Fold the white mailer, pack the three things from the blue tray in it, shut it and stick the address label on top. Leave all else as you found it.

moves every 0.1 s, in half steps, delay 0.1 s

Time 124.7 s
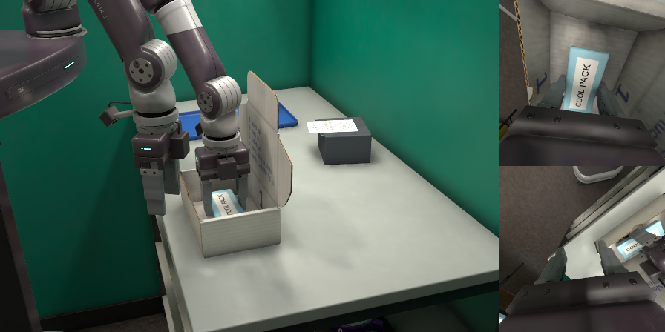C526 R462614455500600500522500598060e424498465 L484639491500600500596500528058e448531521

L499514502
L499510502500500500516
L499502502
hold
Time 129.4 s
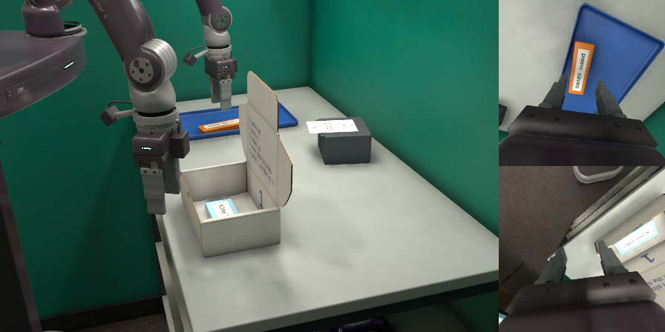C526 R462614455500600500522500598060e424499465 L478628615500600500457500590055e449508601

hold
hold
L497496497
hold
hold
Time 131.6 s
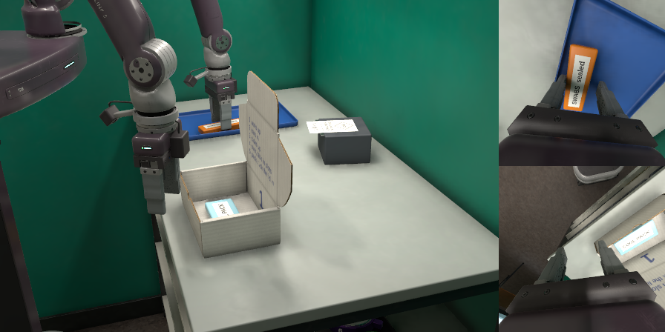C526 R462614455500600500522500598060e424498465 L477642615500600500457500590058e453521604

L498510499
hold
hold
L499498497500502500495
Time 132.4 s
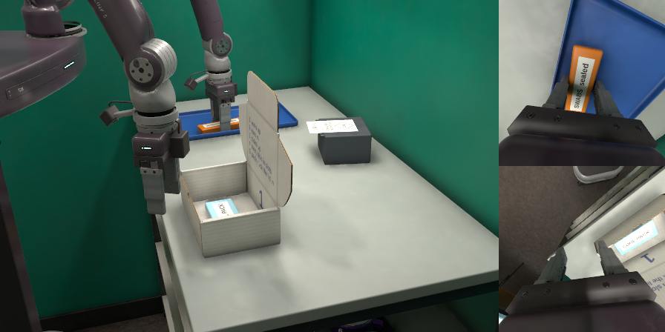C526 R462614455500600500522500598060e424498465 L477644616500600500458500591048e453523604

hold
L498496499501500498495
hold
hold
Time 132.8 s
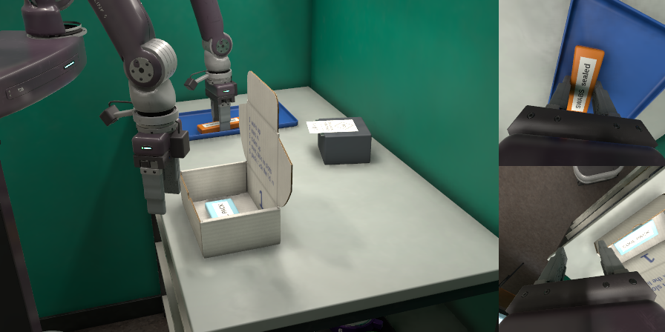C526 R462614455500600500522500598060e424498465 L477644616500600500458500591042e453523604

hold
L498486499500500500495
L499470497
L497450490500502500500
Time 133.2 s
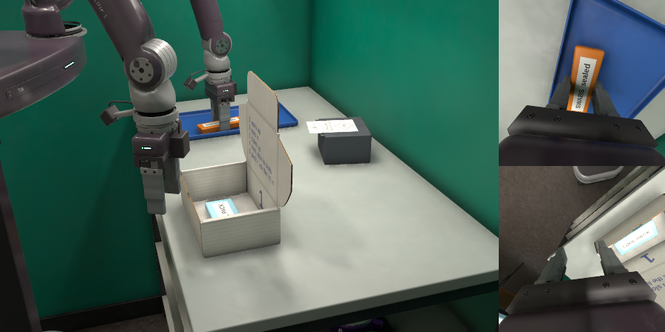C526 R462614455500600500522500598060e424499465 L477643616500600500457500591041e453522604

L497438478500508500500
L500442451499520502500
L501456422499530502500
L502470406500534500500
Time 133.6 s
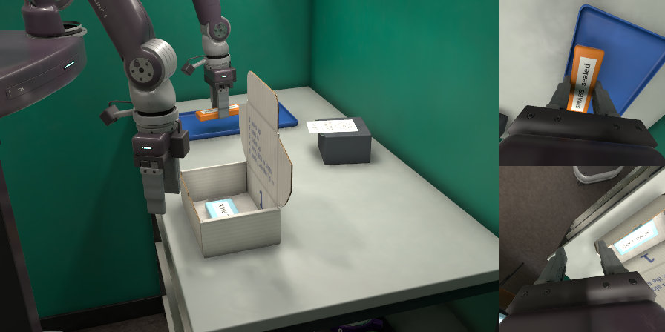C526 R462614455500600500522501598060e424499465 L477632611500600500464500593041e451511599

L502474401500536500500
L501478403497538501500
L500478405497538501500
L501478403498538499500
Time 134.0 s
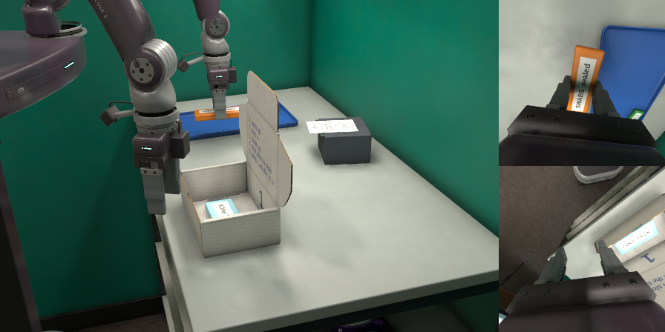C526 R462614455500600500522500598060e424499465 L478626590500600501490499599041e452505585

L501478403498536499500
L497480402497536501500
L497480404498538499500
L490484406498538499500
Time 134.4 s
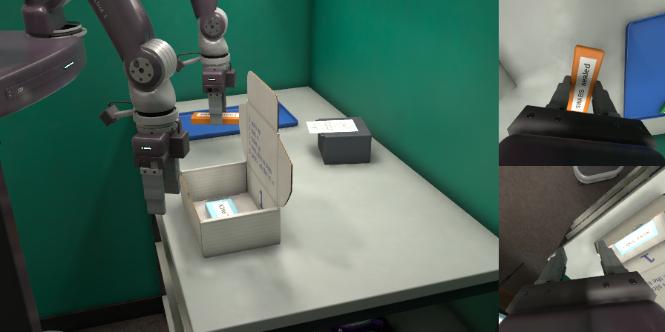C526 R462614455500600500522500598060e424498465 L478622570500600500517500599041e451501570

L481488407498536499500
Re498502499 L473492406498538499500e491492434
L468496407499538502500
L468498409499538502500
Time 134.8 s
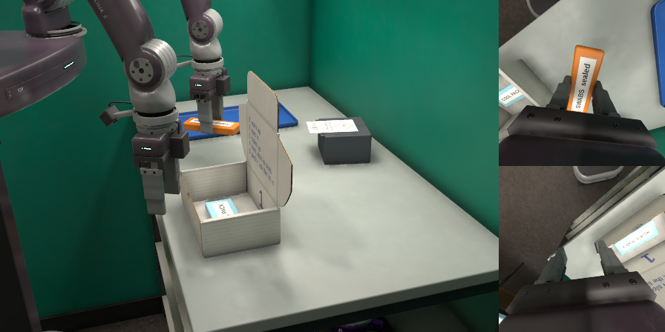C526 R462614455500600500522500598060e424499465 L474620550501600500543499590041e449498556

L474498409498536499500
L487498409498536499500
L502498408497538501500
L518500409497538501500
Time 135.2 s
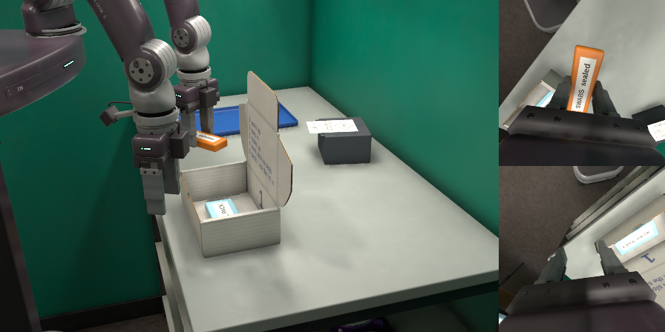C526 R462614455500600500522500598060e424499465 L469619530501600501566499575041e445498543

L531500409498538499500
L537500409498538499500
L537500409498536499500
L537500411498536499500
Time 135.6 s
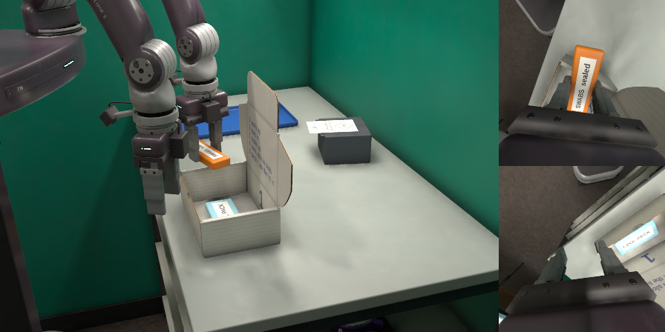C526 R462614455500600500522500598060e424499465 L475619511500600500584500554041e444504532

L536500417498536499500
L529500434498528499500
L519500456498518499500
L509498480
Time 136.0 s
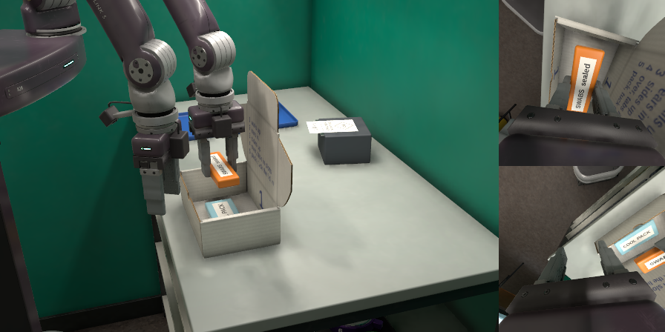C526 R462614455500600500522500598060e424499465 L482619493499600500595500532041e445512524

L502498494
L500498500500502500500
hold
hold
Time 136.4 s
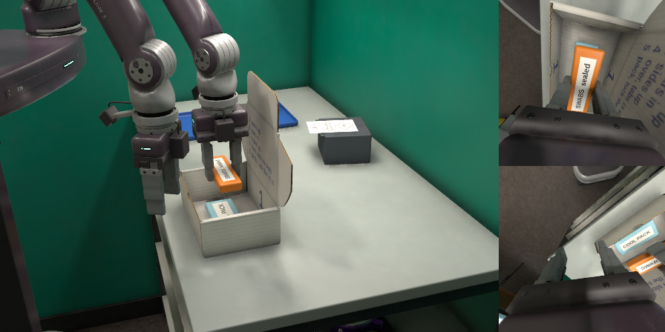C526 R462614455500600500522500598060e424499465 L483619490500600500596500529041e446514523

hold
L497498503
L497508503
L499526504
L499548504499500497500
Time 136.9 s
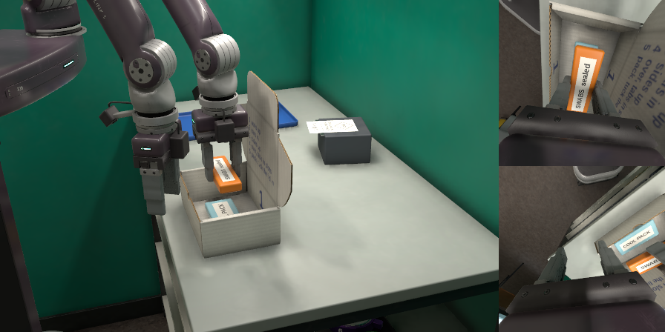C526 R462614455500600500522500598060e424499465 L483620490500600500596500528041e446515523

L499568504
L497568503
L499550502
L497532501
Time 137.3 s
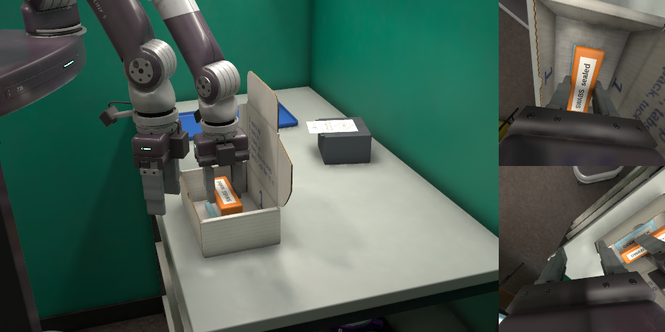C526 R462614455500600500522500598060e424499465 L483632491500600500596500528041e448525521

L497524503
L497516503
L499508502
L499504502500500500516
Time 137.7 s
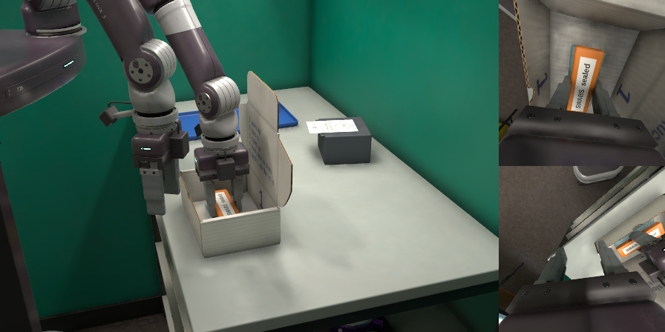C526 R462614455500600500522500598060e424499465 L483639491501600500596500528041e448530521

hold
hold
L497498501
hold
hold
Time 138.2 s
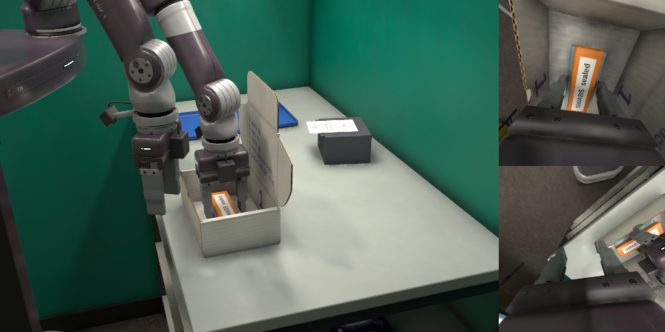C526 R462614455500600500522500598060e424499465 L483640491500600500596500528057e448531521

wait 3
L499498504
hold
L499498504
hold
hold
L499480502
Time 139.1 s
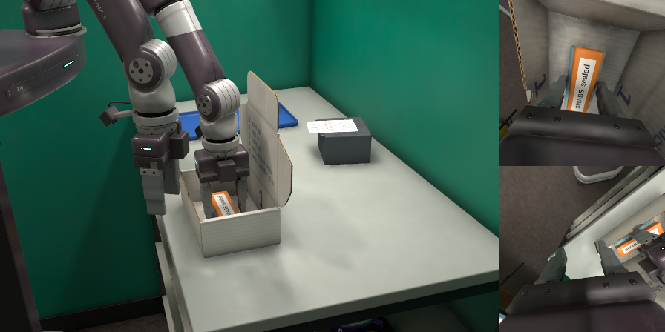C526 R462614455500600500522500598060e424499465 L483640491500600500596500528057e448531521

L499458502
L499428502
L495410509500498500490
L483422538500490500500
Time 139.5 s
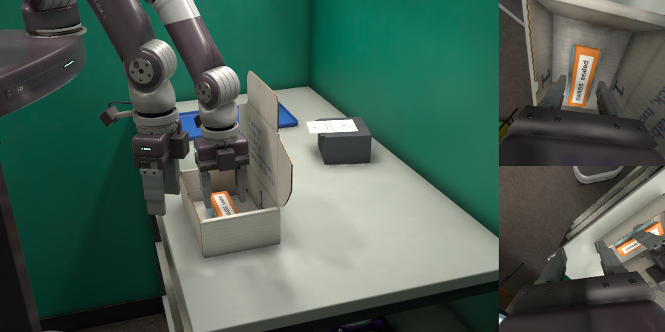C526 R462614455500600500522500598060e424499465 L484632491501600500596499528057e448523522

L469450572501482503500
L460476594501478503500
L455490601500476500500
L455494603500476500500
